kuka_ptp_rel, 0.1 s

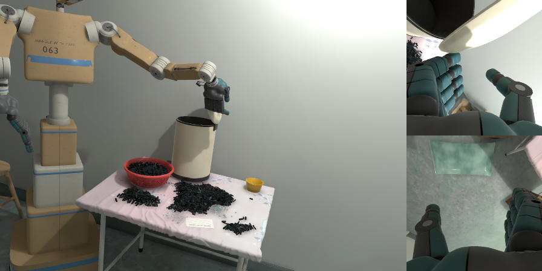R joints 51 13 54 15 -103 -83, 663 -242 1043, 0 0 -100, 0 100 0, 156, tips 0 -96 181, 43 93 184, 14 93 184, -14 93 184, -43 93 184. L joints 40 50 50 -7 -103 -91, 474 786 1173, -33 66 -67, -32 59 74, 55, tips 0 41 180, 43 -39 183, 14 -39 183, -14 -39 183, -43 -39 183. Torso joints 714. Camera 1938 -161 1472, -83 48 -27, 47 88 13

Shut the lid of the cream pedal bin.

R: PTP_REL {A1 0.07, A2 0.02, A3 -0.19, A4 0.02, A5 0.10, A6 -0.03}
L: PTP_REL {A1 -2.22, A2 -0.32, A3 3.94, A4 -0.86, A5 -2.46, A6 0.21}
L: GRIP(54.8)
